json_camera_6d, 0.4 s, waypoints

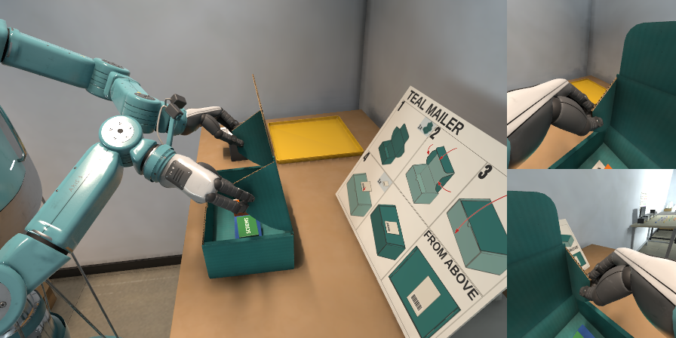R -17 50 580, 75 37 55, 44 35 -83, 0, tips 18 38 124, 21 54 126, 5 49 123. L -32 -65 773, 78 60 16, -31 59 -74, 0, tips 18 -39 124, 21 -55 125, 5 -50 124. Base. Camera 512, -9 -85 -52
{"right": {"position": [-0.017, 0.050, 0.580], "rotation": [0.497, -0.861, -0.104, 0.436, 0.352, -0.828], "gripper": 0.000, "thumb": [0.018, 0.038, 0.124], "index": [0.021, 0.054, 0.126], "middle": [0.005, 0.049, 0.123]}, "left": {"position": [-0.032, -0.065, 0.773], "rotation": [0.542, -0.534, -0.649, -0.307, 0.593, -0.744], "gripper": 0.000, "thumb": [0.018, -0.039, 0.124], "index": [0.021, -0.055, 0.125], "middle": [0.005, -0.050, 0.124]}, "base": [0.000, 0.000, 0.000]}

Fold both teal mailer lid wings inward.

{"right": {"position": [-0.034, 0.084, 0.596], "rotation": [0.250, -0.967, -0.052, 0.454, 0.165, -0.876], "gripper": 0.000, "thumb": [0.015, 0.050, 0.120], "index": [0.020, 0.041, 0.121], "middle": [0.005, 0.047, 0.123]}, "left": {"position": [-0.050, -0.032, 0.794], "rotation": [0.317, -0.524, -0.791, -0.336, 0.718, -0.610], "gripper": 0.000, "thumb": [0.015, -0.052, 0.120], "index": [0.020, -0.044, 0.121], "middle": [0.005, -0.048, 0.123]}, "base": [0.000, 0.000, 0.000]}
